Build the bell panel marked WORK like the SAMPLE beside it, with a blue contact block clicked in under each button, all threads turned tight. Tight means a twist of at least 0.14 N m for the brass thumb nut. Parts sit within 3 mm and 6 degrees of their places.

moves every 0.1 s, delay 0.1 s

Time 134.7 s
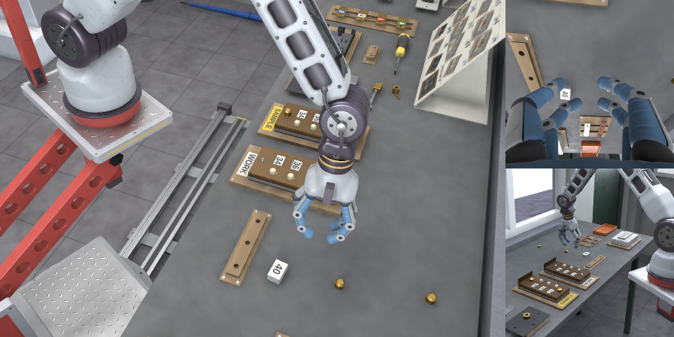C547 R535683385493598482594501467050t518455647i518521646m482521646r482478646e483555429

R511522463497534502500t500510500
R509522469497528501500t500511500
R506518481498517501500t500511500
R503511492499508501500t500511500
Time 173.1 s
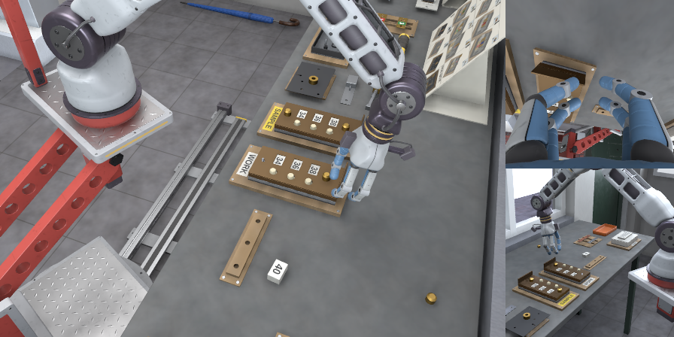C547 R552683409474597497514501401030t518477646i518522647m482523647r482477646e499569437

R534501441499449500500
R536501442499449499500
R536503442499449499500
R537509443499449499500
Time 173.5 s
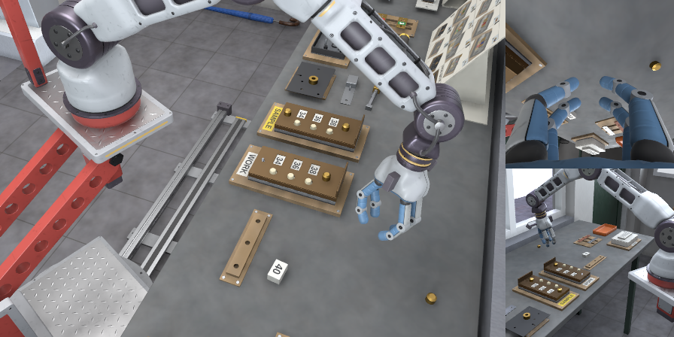C547 R567683385482597481575501434030t518477646i518523647m482523647r482477646e503581429

R537517445499450499500
R534522449499453499500
R530523456499459499500
R520519472500473499500
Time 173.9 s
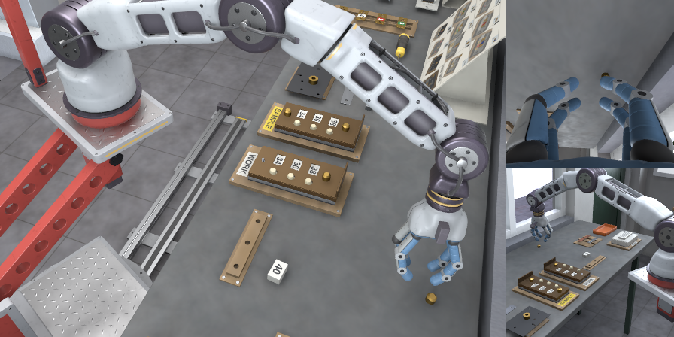C547 R582690363498597475600501496030t518477646i518523647m482523647r482477646e506599420

R510512486500487499500
R504506496500495499500
R502504499
hold
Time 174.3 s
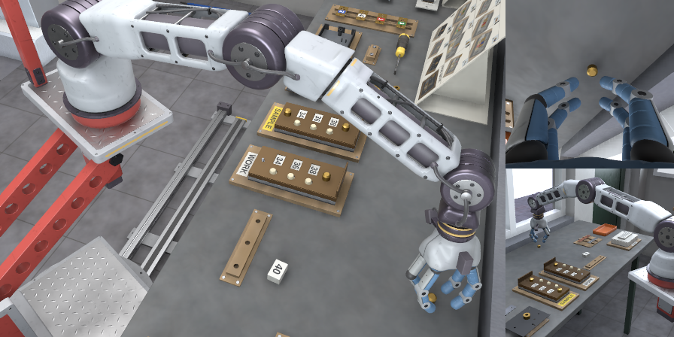C547 R587694358503597475599500515030t518477646i518523647m482523647r482477646e506605418

hold
hold
R501505501
R503510502
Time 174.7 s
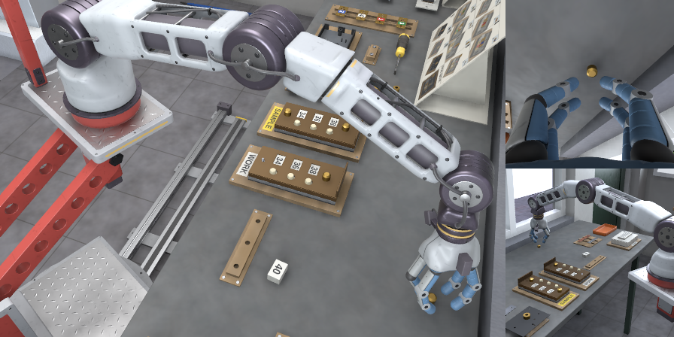C547 R587695358504597475599500515030t518477646i518523647m482523647r482477646e506606418

R503515502
R502515501
R501512500
R501509500
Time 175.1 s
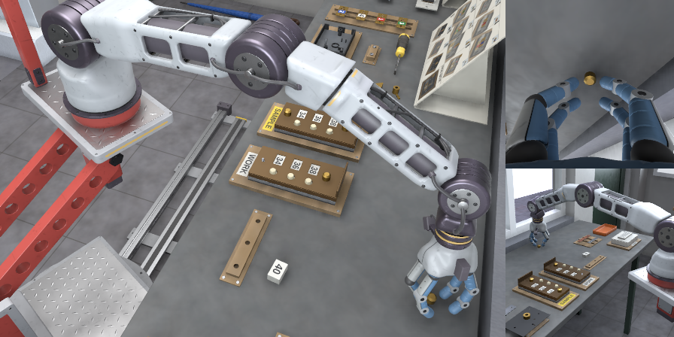C547 R588701358504597475599500515030t518477646i518523647m482523647r482477646e507610418

R500505500
hold
Ri500499500m500498500r500501500
Rt500504500i500496500m500495500r500505500
hold
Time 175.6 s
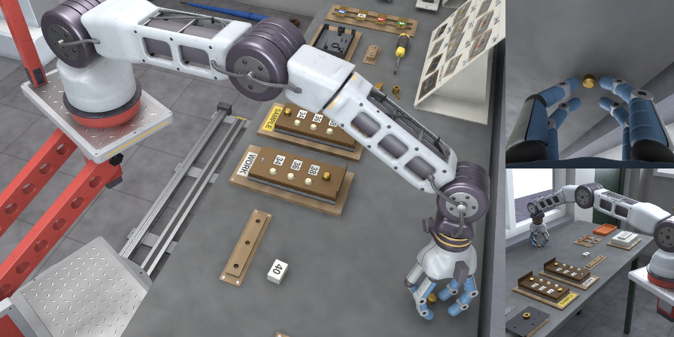C547 R588701358504597475599500515029t518477646i518522646m482521647r482478646e507611418

Rm500495500r500505500
Rt500504500i500496500m500495500r500505500
Rm500495500r500505500
Rt500504500i500496500m500495500r500505500
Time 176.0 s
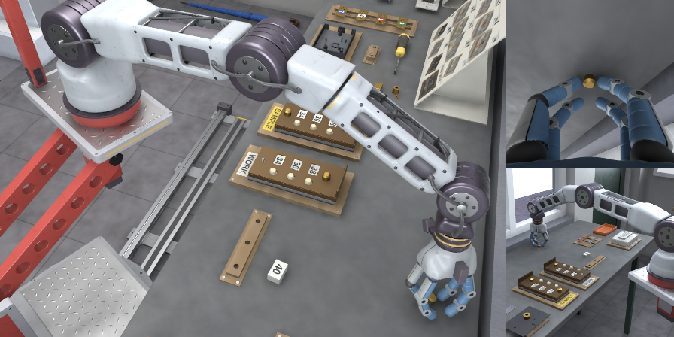C547 R588701358504597475599500515021t518481646i518518646m482515647r482484647e507611417

R500503500499500500500t500504500i500496500m500495500r500505500
Rr500504500
Rt500504500i500496500
Rt500502499i500497499m500496498r500503498
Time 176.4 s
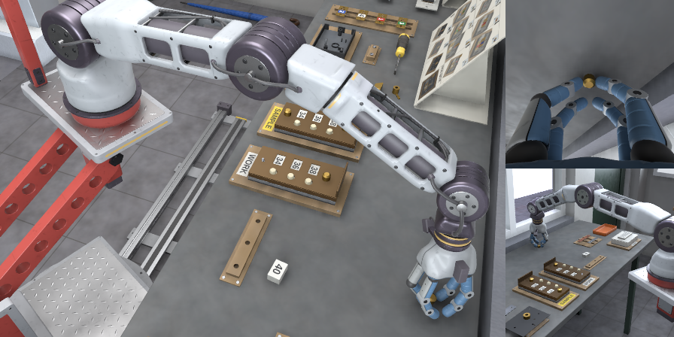C547 R588701358504597475599500515017t518484647i518516646m482510647r482489647e508611418

Rt500506498i500491497m500491496r500509496
Rt500510496i500485494m500486493r500514493
Rt500511496i500485494m500488494
Rm500488495r500511495
Rm500489495
hold
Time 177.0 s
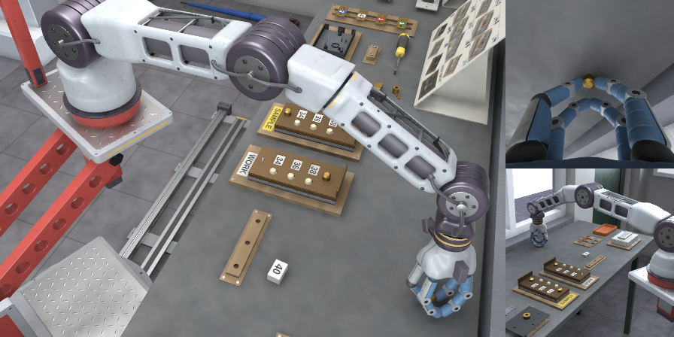C547 R588701358504597474599500515014t518484646i518514646m482505644r482494644e508611418

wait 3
R491495510500506500500
R480486522500512500500
R467473535500518500500t501509496i500488495m500491496r500509496
R458468543500522500500t500510496i500487494m500490495r500510495
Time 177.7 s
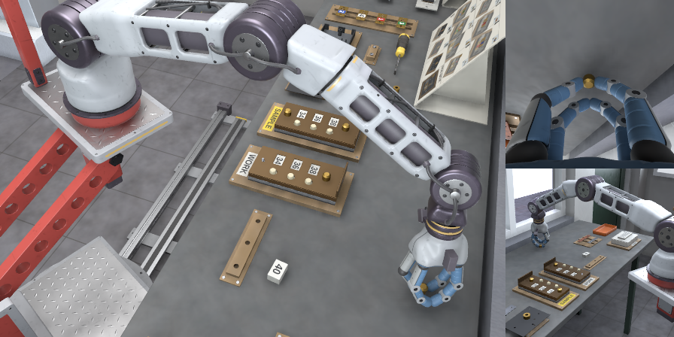C547 R582698364501597474600500505014t518484646i518514646m482505644r482494644e507602420

R453471549500525500500t500511496i500486494m500489495r500511495
R452480551501526500500
R451489550501527501500
R452495550501527501500
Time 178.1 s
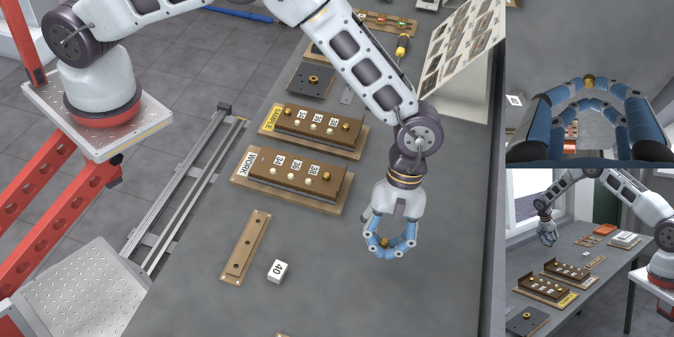C547 R560688386492597475594499466014t518485646i518514646m482505644r482494644e497570432

R452499551501526501500
R452500551501526500500
R452500551501526501500
R453500552501526501500
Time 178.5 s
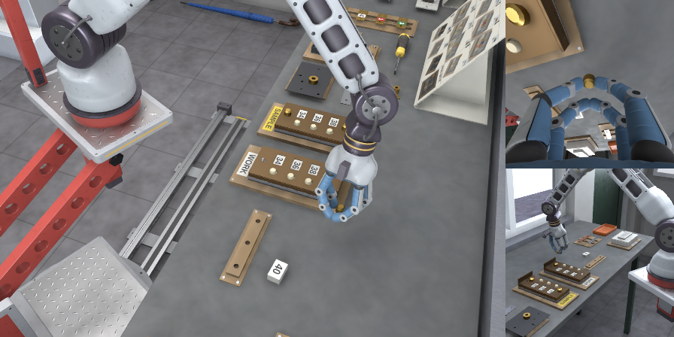C547 R539687406484597480575499434014t518485646i518514646m482505644r482494644e491557441

R454499552501526501500
R454499552501527501500
R454500551501527501500
R454500551500526500500
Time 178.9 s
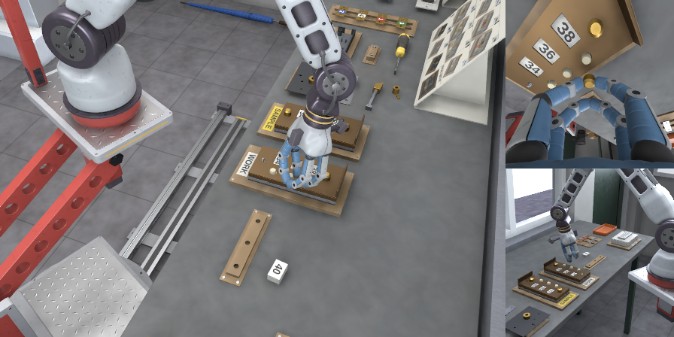C547 R520687427477597488546500411014t518485646i518514646m482505644r482494644e484549449

R457500548500524500500
R463499542501521501500
R477500527501514501500
R490500513501507500500
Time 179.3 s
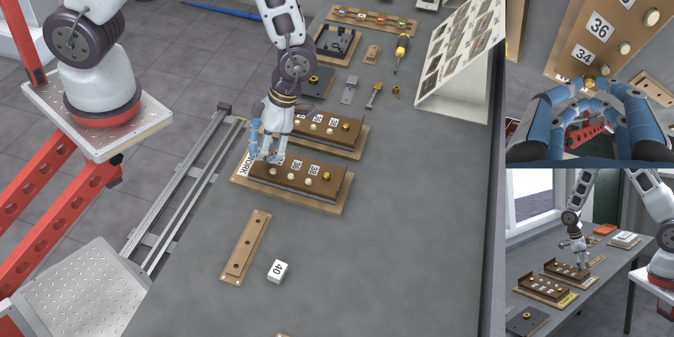C547 R504687444474597494519500402014t518485646i518514646m482505644r482494644e479543456

R498501503t500509496i500488496m500492496r500509496
R499501500t500505498i500493498m500496499r500504499
Rt500504499i500495499m500498500r500502500
R500501500i500494498m500498499
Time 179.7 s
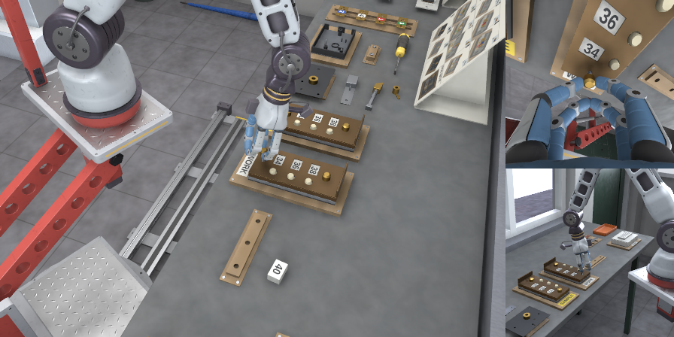C547 R504688445475597496517500402015t518484646i518515646m482506645r482493645e479543456

Rr500503499
hold
hold
R501503499500499500500
R501507499
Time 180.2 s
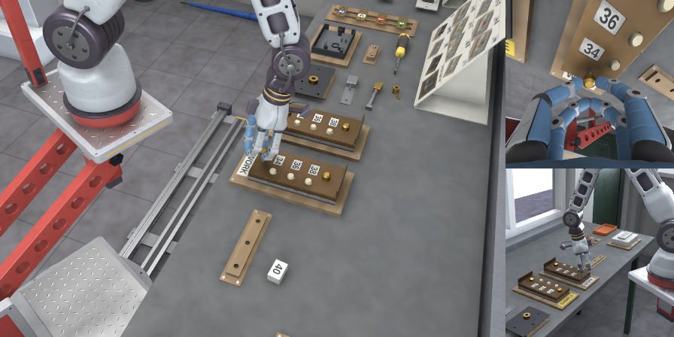C547 R504688445475597496518500402015t518484646i518515646m482506645r482493645e479543456

R500507499
R499504499
R498503499
R498503500
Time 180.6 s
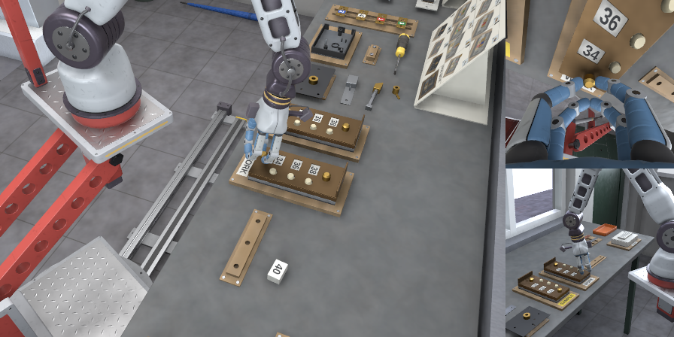C547 R504690444475597496518500402015t518484646i518515646m482506645r482493645e481545455

R499503500
R501502500
R501501500
Rt500505498
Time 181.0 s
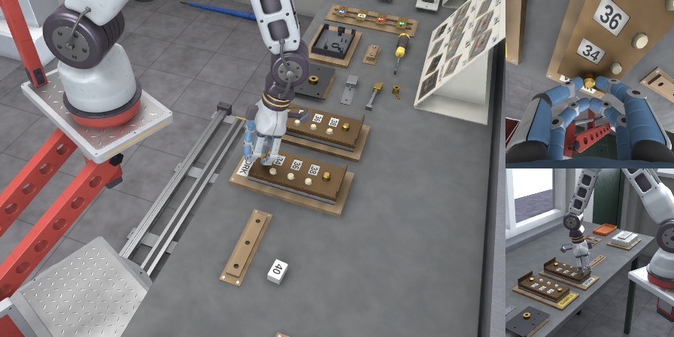C547 R503691444475597496518500402015t518484646i518515646m482506645r482493645e482545455

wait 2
R500500501500508500500t500509497i500488496m500491496r500509496
R500500502500517500500t500514493i500480491m500484491r500516491
R500500503500527500500t500516493i500477490m500481490r500519490
R500500503500533500500t500516493m500481490
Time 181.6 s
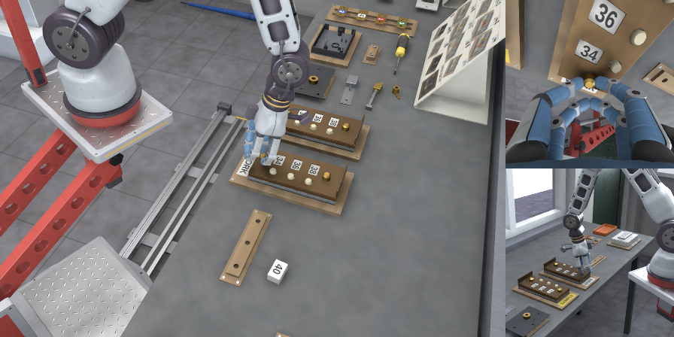C547 R503691445474597499503500400013t518485646i518514646m482505644r482494644e482545454

R501500503500531500500t500516493i500477489m500481490r500519490
R501500502500524500500t500513495i500482493m500485493r500515493
R501500501500513500500t500505498i500494498m500495498r500505498
R500499500t500500499i500501500m500501500r500499500
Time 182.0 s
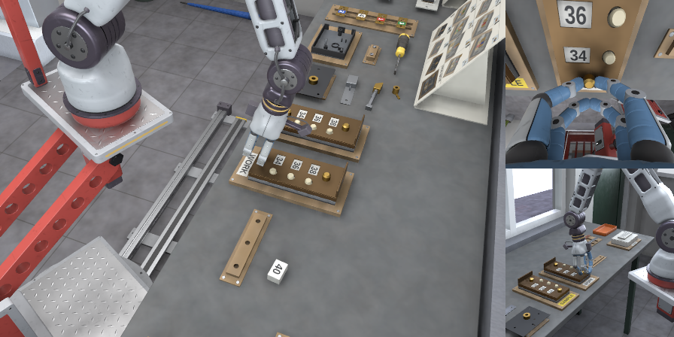C547 R504691447476597509464500407013t518485646i518514646m482505644r482494645e481545451

Rt500499500
Ri500501500
Rt500500499i500501500m500501500r500500499
R502500500t500499500i500502500m500502500r500498500
R510499500
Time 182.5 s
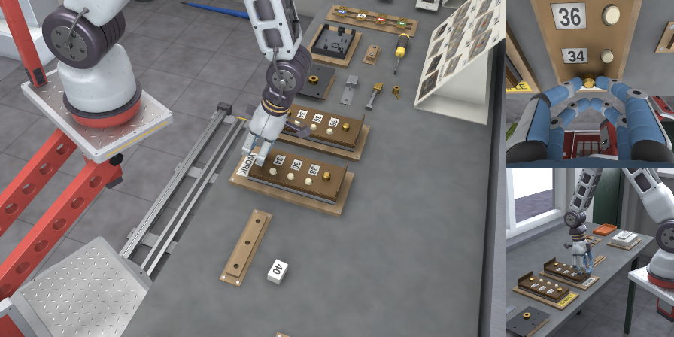C547 R504691447476597509463500407018t518482646i518517646m482508645r482492644e481545451

R515499502t500499500i500501500
R500499513m500503500r500497500
R480499521t501500500m500507501r500493501
R473499508t501501500m500507501r500493501
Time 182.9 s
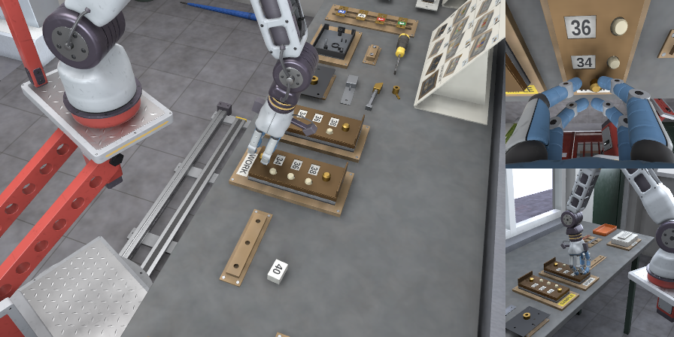C547 R504690450476597509464500407030t518481646i518528648m482511645r482489645e481545454

R482501487t500501500i500488498
R505501471i500495499m500503501
R523500472i500499500m500502501r500498501
R527501492
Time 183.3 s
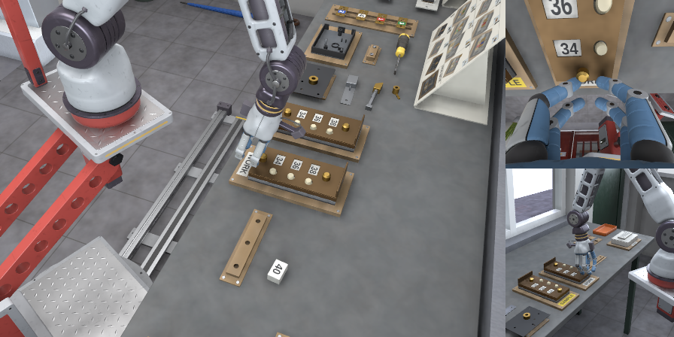C547 R502691444475596510464500407026t517475648i518517647m482516646r482484646e479544450

R517501513t502510498m500501500
R494500529m500501500
R476500528t500501500
R473499508
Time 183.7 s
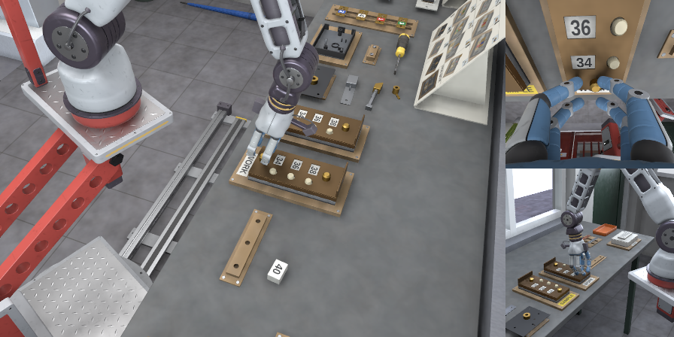C547 R504691450476597509464500407028t519483646i518527649m482517646r482483647e481545454

R484501487t500499500i500490497
R506500471i500496499
R523500472
R527500491r500499500
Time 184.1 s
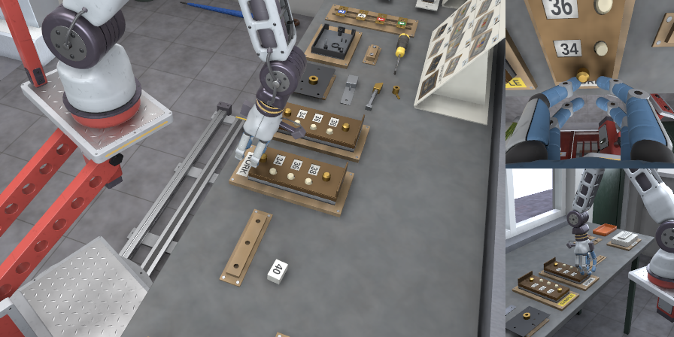C547 R504691443476597510464500407029t518473648i518518646m482518646r482483647e480545449

R517501513t501510498
R494500529
R476500528t500501500
R473499508i500499500
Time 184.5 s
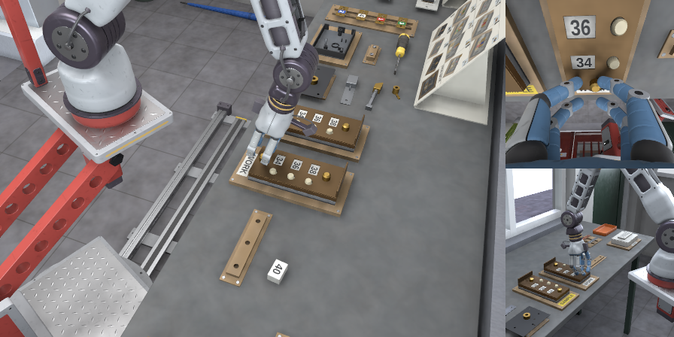C547 R506691449476597509464500407026t519483646i518525648m482518646r482482647e482546452

R484501487i500490498
R506500471i500496499
R523500472
R527501491
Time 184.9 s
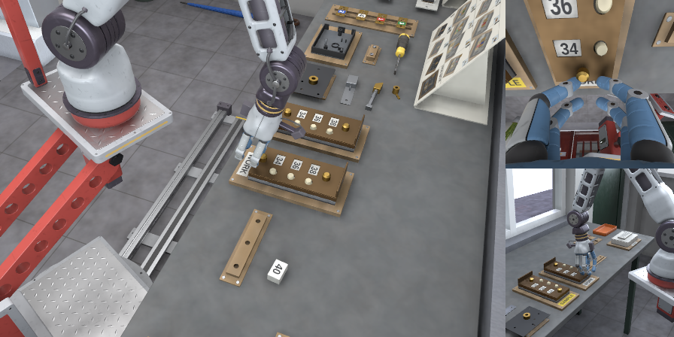C547 R504691443476597510464500407029t518473649i518518647m482518646r482482647e480545449

R517501513t501510498
R495500529t500504499
R477500528t500501500
R473500508i500499500
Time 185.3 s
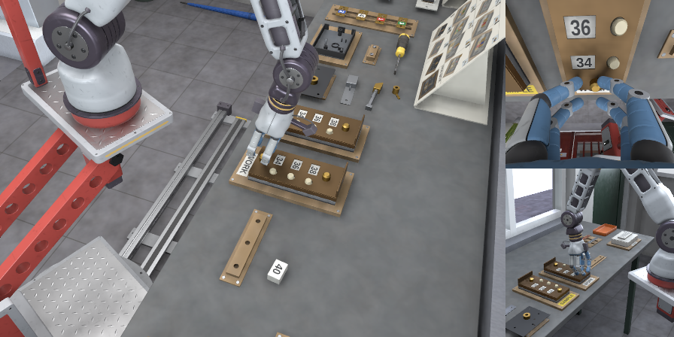C547 R504691450476597509464500407028t519483647i518527648m482518646r482482647e481545453

R483501487t500499500i500490498
R505500471
R523500472i500499500
R527501492
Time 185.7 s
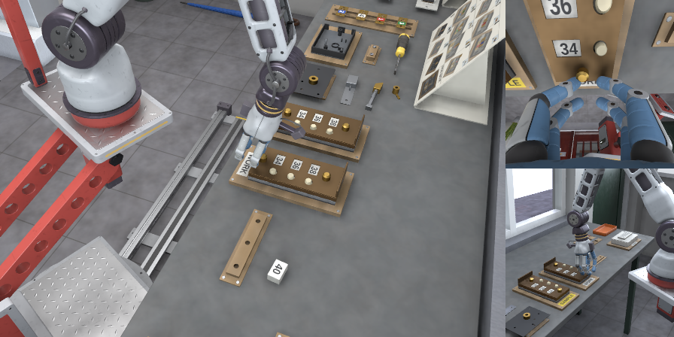C547 R504691443476597510464500407029t517473649i518518647m482518646r482482647e481546449

R518501513t501511497
R495500529
R477500530t500501500
R478499520
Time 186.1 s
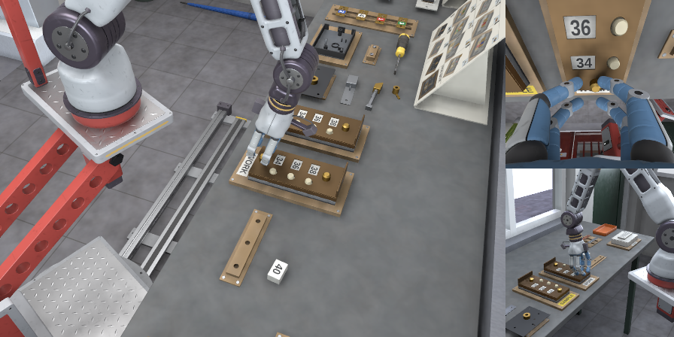C547 R504691450476597509464500407029t518483646i518528649m482518646r482482647e481545454

R490500510i500489497
hold
Ri500498499
R499500498
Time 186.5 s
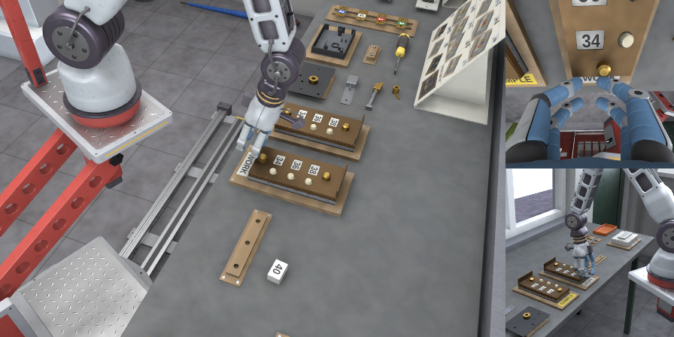C547 R501691453476597509463500407019t518482647i518518646m482518646r482482647e480544455

R495500488
R494500477
R507500469
R523501472
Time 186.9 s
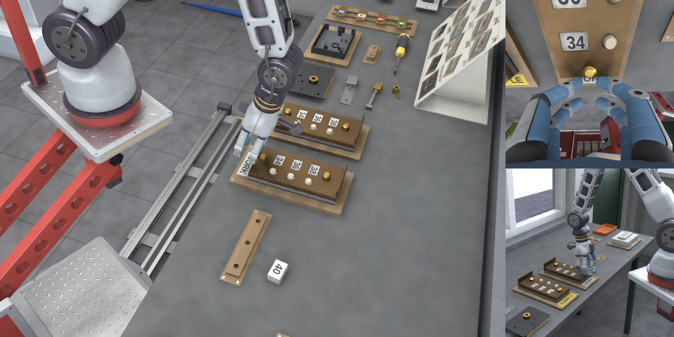C547 R501691445476597510463500407022t518480647i518518646m482518646r482482647e480545450

R527501492
R518501513t501511497
R495500529
R477500528t500501500
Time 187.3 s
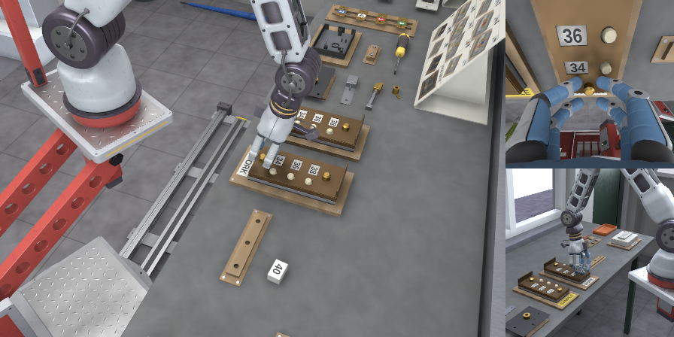C547 R507691448476597509464500407020t518483646i518519646m482518646r482482647e482546452

R473499508i500499500
R483501487t500499500i500490498
R505500471
R523500472i500499500
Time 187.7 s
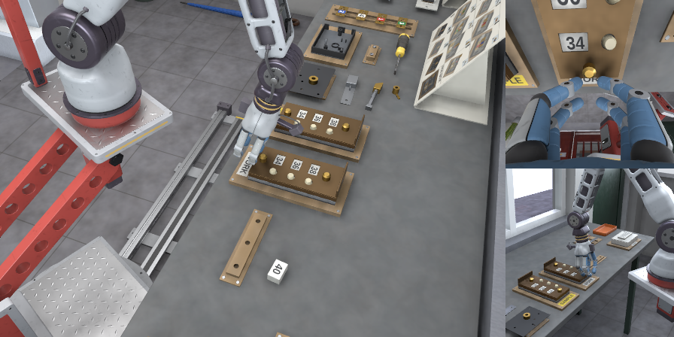C547 R501691445476597510463500407022t518480647i518518646m482518646r482482647e480545450

R527500492
R518501513t502511498
R495500529
R477500528t500501500
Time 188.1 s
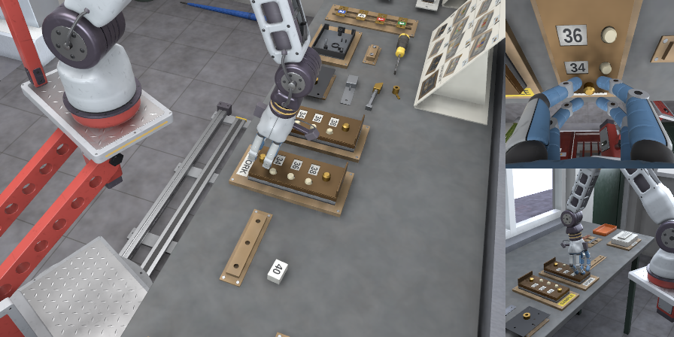C547 R508691447476597509464500407020t519482646i518518646m482518646r482482647e482547450

R473500508
R483501487i500489498
R506500471i500495499
R523500472i500499500
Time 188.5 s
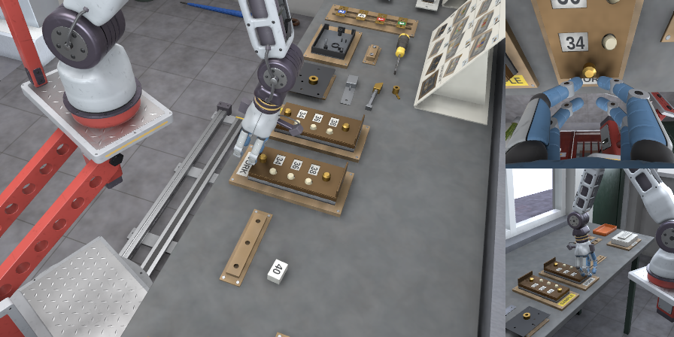C547 R501691446476597510463500407022t518480647i518518647m482518646r482482647e480545450

R527501491
R517500513t501511498
R495500529t500504499
R477500528t500501500
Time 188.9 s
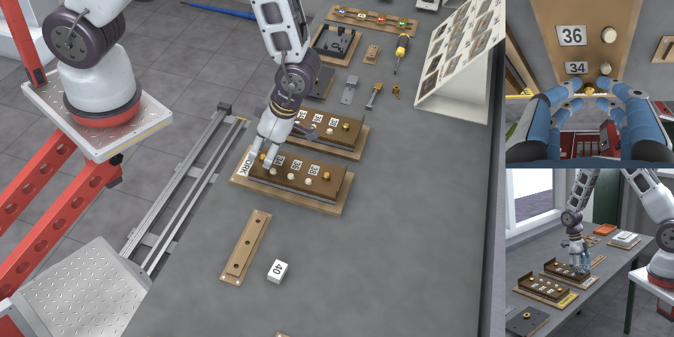C547 R507691448476597509464500407021t518483647i518520647m482518646r482482647e482546452

R473500508t500499500
R483500487i500490498
R506500471
R524500472i500498499
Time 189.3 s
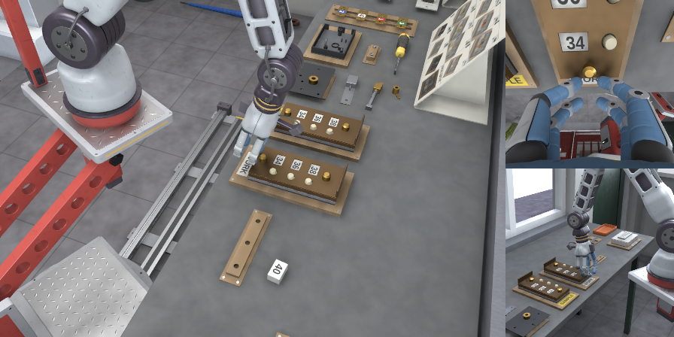C547 R500691447476597509463500407021t518482647i518519647m482518646r482482647e480544452

R527501492
R517500513t501510498
R494500529i500501500
R477500528t500501500
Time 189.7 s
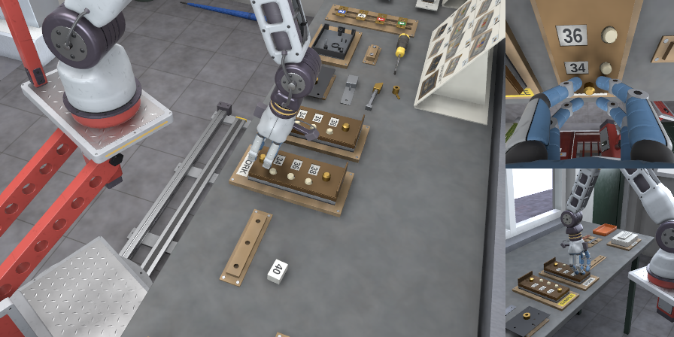C547 R508691447476597509464500407019t518482647i518517646m482518646r482482647e483547450

R473500508i500499500
R483501487i500490498
R505500471
R523500472
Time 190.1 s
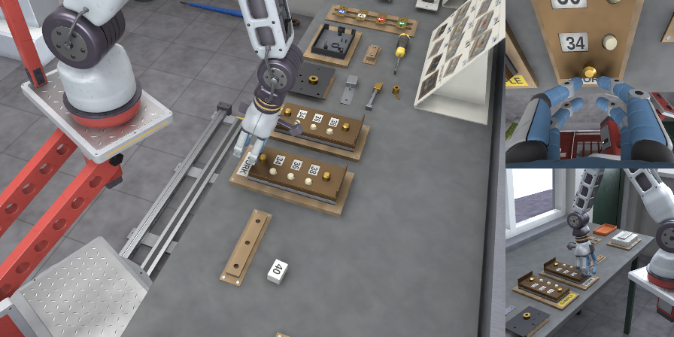C547 R500691446476597510463500407022t518480647i518518646m482518646r482482647e480545450

R527501491i500500501
R518501512t502511497
R495500529t501504499
R477500529
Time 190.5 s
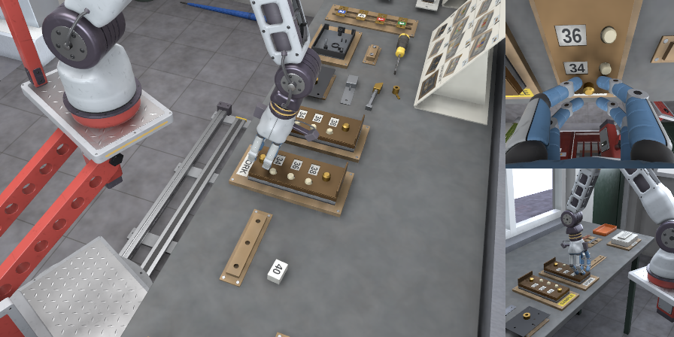C547 R507692448476597509464500407021t519483646i518520647m482518646r482482647e483546452

R473500508t500499500i500498499
R484500487i500489497
R506500471i500496498
R523500472i500499500
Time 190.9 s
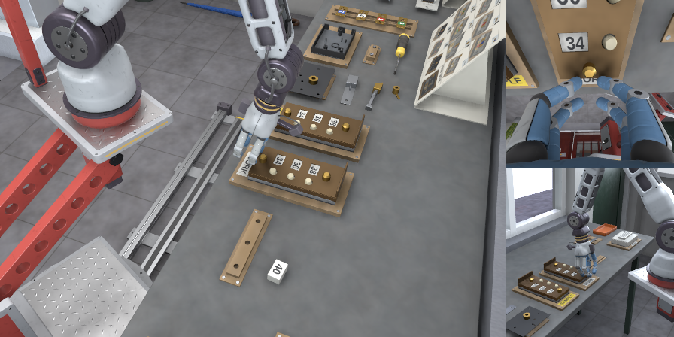C547 R501691446476597510463500407022t518480647i518517646m482518646r482482647e480545450

R527501491
R517500513t501511498
R495500529
R478500530t500501500
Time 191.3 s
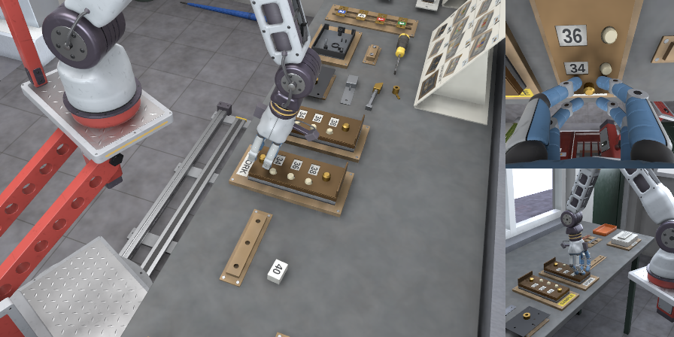C547 R507692448476597509464500407021t519483646i518519647m482518646r482482647e483546452

R478500520
Rt500499500i500489497
R499500502i500493498
Ri500498499
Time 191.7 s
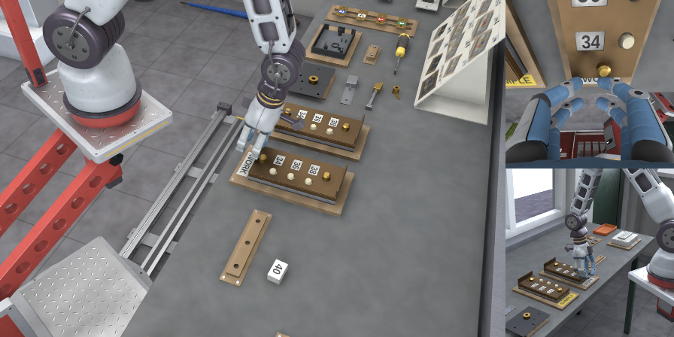C547 R501692453476597509463500407019t519482647i518518646m482518646r482482647e481545455

R499500498
R495500487i500501500
R493500476
R507500470
